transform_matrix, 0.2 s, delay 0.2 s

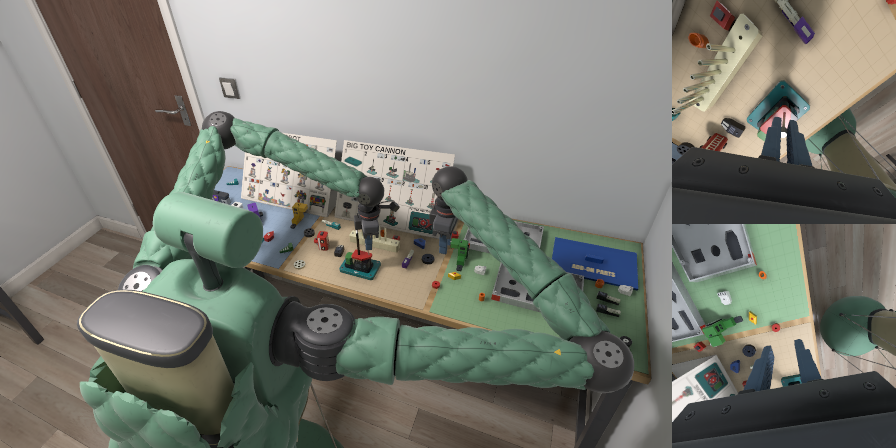R 514 -427 211, 0 0 -100, -100 9 0, 30. L 567 -176 111, -2 7 -100, -90 -43 -1, 9. Camera -435 -554 1058, 71 34 -62, 36 -93 -10
right matrix: -0.086 -0.996 -0.001 0.514 -0.996 0.086 0.001 -0.427 -0.001 0.001 -1.000 0.211; gripper: 0.030
left matrix: 0.430 -0.903 -0.022 0.567 -0.900 -0.430 0.066 -0.176 -0.069 -0.009 -0.998 0.111; gripper: 0.009

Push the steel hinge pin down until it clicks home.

right matrix: -0.086 -0.996 -0.001 0.514 -0.996 0.086 0.001 -0.427 0.000 0.001 -1.000 0.210
left matrix: 0.427 -0.903 -0.046 0.569 -0.889 -0.429 0.158 -0.181 -0.162 -0.027 -0.986 0.111; gripper: 0.000
